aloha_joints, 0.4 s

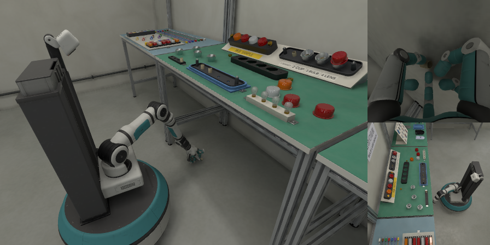R joints -32 72 84 -88 26 25, 660 246 21, 53 -18 -83, 6 98 -17, 31, tips 0 -22 143, 26 -8 109, 16 22 108, -13 18 146, -26 -8 108. Torso joints 41. Base. Camera 109 -882 1167, 31 79 -53, 92 -39 -6
[-0.557, 1.249, 1.465, -1.530, 0.447, 0.428, 0.20, 0.000, -0.022, 0.143, 0.026, -0.008, 0.109, 0.016, 0.022, 0.108, -0.013, 0.018, 0.146, -0.026, -0.008, 0.108, 0.041, 0.000, 0.000, 0.000]

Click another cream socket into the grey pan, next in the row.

[-0.551, 1.275, 1.437, -1.534, 0.447, 0.425, 0.20, 0.000, -0.022, 0.144, 0.026, -0.008, 0.109, 0.016, 0.021, 0.108, -0.013, 0.017, 0.146, -0.026, -0.008, 0.108, 0.041, 0.000, 0.000, 0.000]
